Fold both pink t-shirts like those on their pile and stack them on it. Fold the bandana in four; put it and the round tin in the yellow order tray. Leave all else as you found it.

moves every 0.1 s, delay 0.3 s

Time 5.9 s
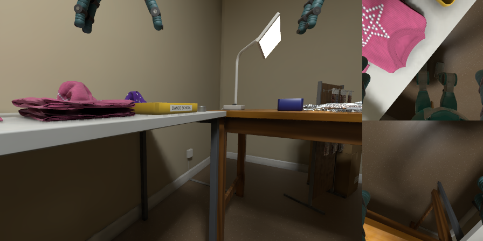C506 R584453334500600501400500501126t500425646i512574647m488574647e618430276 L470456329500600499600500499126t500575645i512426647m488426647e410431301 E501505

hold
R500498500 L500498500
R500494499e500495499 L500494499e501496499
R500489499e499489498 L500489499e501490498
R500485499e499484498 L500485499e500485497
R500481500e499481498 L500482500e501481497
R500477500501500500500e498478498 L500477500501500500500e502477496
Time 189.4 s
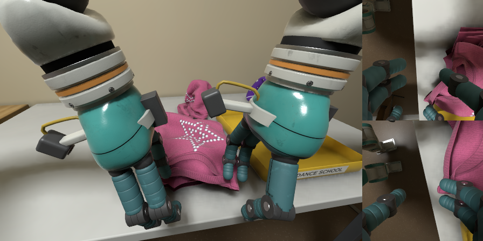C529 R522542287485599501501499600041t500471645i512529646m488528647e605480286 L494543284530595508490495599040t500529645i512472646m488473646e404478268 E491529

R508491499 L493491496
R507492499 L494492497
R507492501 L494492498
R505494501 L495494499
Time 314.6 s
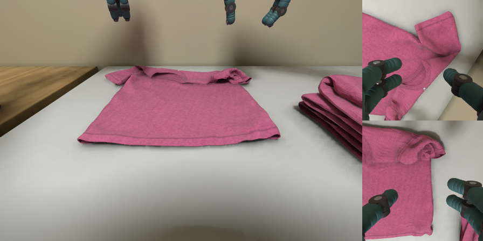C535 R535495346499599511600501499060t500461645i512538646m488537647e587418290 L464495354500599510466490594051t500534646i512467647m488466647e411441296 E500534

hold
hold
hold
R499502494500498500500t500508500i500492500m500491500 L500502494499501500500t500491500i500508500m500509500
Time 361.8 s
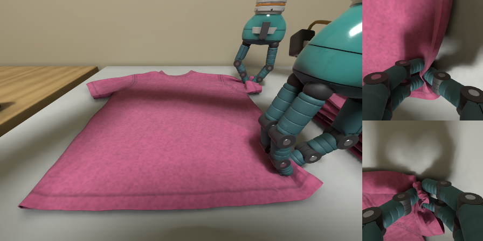C535 R548531355500600500593500464000t500488646i512506648m488504648e585441300 L531533283485599498599515501000t500510647i512495648m488495648e467471299 E500534

hold
Rt500529482i500477487 L499503500
R501503500
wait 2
R500500499500499499500 L499501500
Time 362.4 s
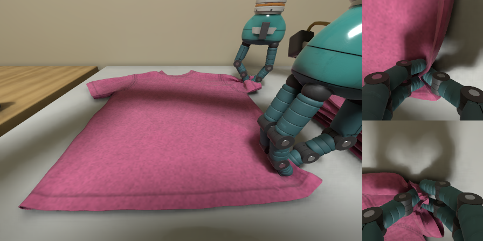C535 R547531355500600500593500464000t500491645i512505646m488503647e585441300 L531533283485599498599515501000t500508645i512497647m488497647e467471299 E500534

R499497500 L499500500499500499500
R497493501501498500500 L499498501
R495490501501497500500 L499496501499500498500
R494488500501497500500 L499495500498500498500
R492487500501497500500 L498495499498499497500
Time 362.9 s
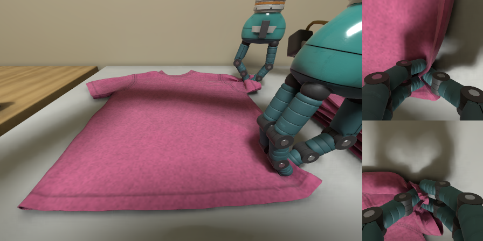C535 R547530355500600500594500465000t500491645i512504646m488503647e585441300 L531533283485599497599515501000t500508645i512497647m488497647e467471299 E500534

R491486500501497500500 L497494500498499497500
R489486500501496500500 L497493501498500497500
R487486500501495499500 L497494500498500496500
R485486500501494498500 L496494500499500495500
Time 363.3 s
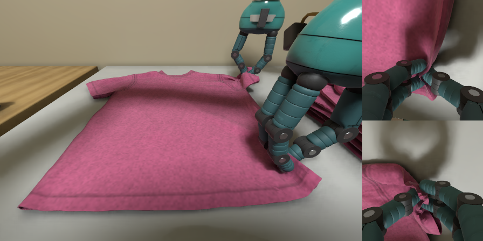C535 R544525355500600502595500469000t500491645i512504646m488502647e585438299 L530530283489599495599511501000t500508645i512497647m488497647e464471300 E500534

R483486500501493498500 L494495500499500495500
R481486500501493497500e483490502 L494495500499500495500
R479488499501493497500 L494496500500500496500
R479490499501493497500 L493496501500499496500
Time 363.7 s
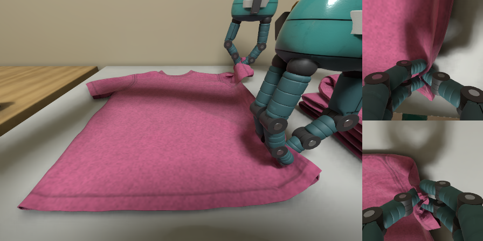C535 R538519355502600504597499477000t500491645i512504646m488502647e582435299 L528528283495600493600505501000t500508645i512497647m488497647e459471301 E500534

R479493500501493497500 L493497500500500495500
R478496500501493497500 L492498500500500495500
R477499499501492496500 L492499500500500495500
R477500499501492496500 L492499500500500495500
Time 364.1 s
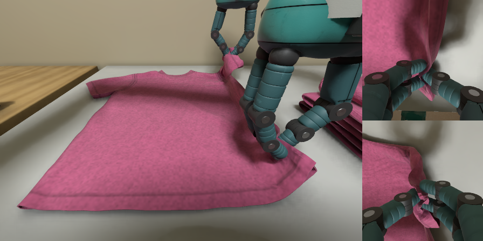C535 R529513355506600506599495487000t500491645i512504646m488502647e575431300 L526525283502600493600498502000t500508645i512497647m488497647e453471302 E500534

R477500499501492496500 L492499500500500495500
R477500500501492496500 L491500501500500495500
R477501499501492497500e476500501 L492500501500500495500
R478502499501492497500m500477486 L492500500500500496500
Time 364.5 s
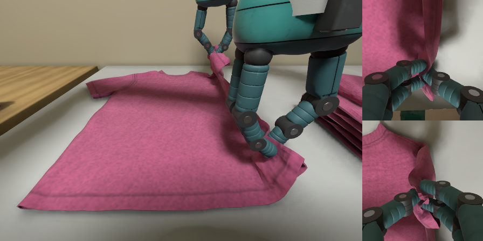C535 R519513355511599508599489499000t500491645i512504646m488502647e566431301 L522525283510599493599490501000t500508645i512497647m488497647e446473303 E500534

R478505499501492497500 L493501500499500496500
R479509499501493497500 L493503500499500496500
R480511499501493497500 L493504501500499497500
R481513499501493498500 L494504500500500497500
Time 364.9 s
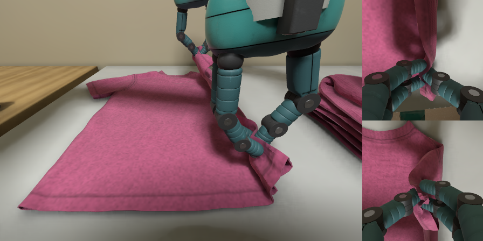C535 R510513354515598511598484511000t500491645i512505646m488502647e556432302 L519525283517598493599483501000t500508645i512497647m488497647e438475302 E500534

R483513498501494499500 L494504500500500497500
R484512499501494499500 L495504500500500498500
R486511500501495499500 L496503500500500499500
R488511499500496500500 L496504500500500499500
